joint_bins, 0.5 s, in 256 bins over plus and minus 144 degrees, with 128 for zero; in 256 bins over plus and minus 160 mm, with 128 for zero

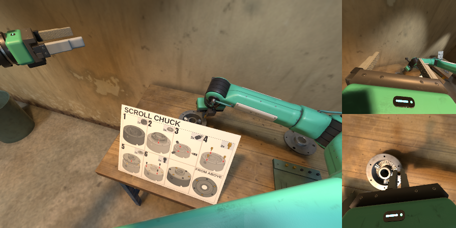R joints 50 50 -62 111 -130 86 64, 579 -268 112, 29 -5 -96, -17 -99 0, 9. L joints 52 54 -30 119 -77 39 -9, 577 150 508, 44 -90 -7, -89 -44 14, 110. Torso joints 723. Base. Camera 132 -14 690, 63 -12 -76, -19 -98 0

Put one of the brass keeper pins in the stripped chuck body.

129 128 127 127 128 128 128 0 128 128 128 128 128 128 128 255 128 128 128 128
